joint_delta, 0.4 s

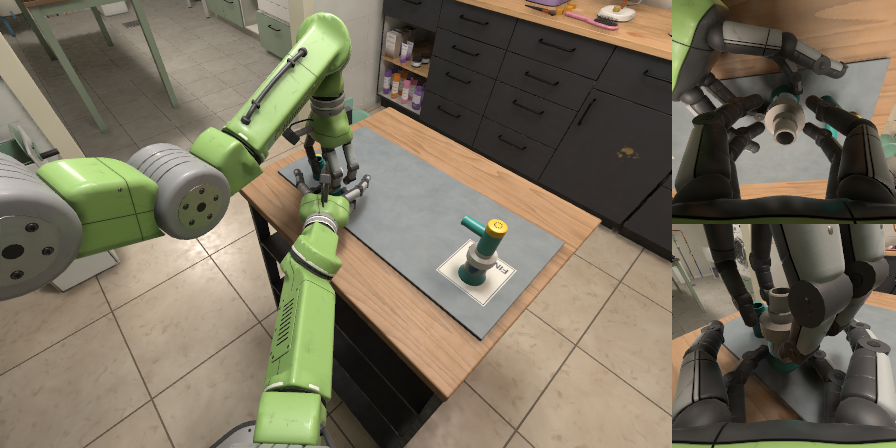R joints -48 21 -4 65 -51 -7 146, 557 297 46, 72 67 -21, 68 -73 -1, 126, tips 18 -75 147, 18 72 147, -18 26 150, -18 -27 150. L joints 13 10 41 61 58 -144 -53, 558 301 73, 3 -1 -100, 13 99 -1, 47, tips 18 31 146, 18 -32 147, -18 -31 146, -18 32 147. Torso joints 740. Base. Camera 211 -125 528, 43 51 -75, 76 -65 0

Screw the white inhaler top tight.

R500500500499500500499500t500501500i500500500m500495499r500506499 L500497507493496505538497t500498500i500503500m500502500r500497500 B500500500
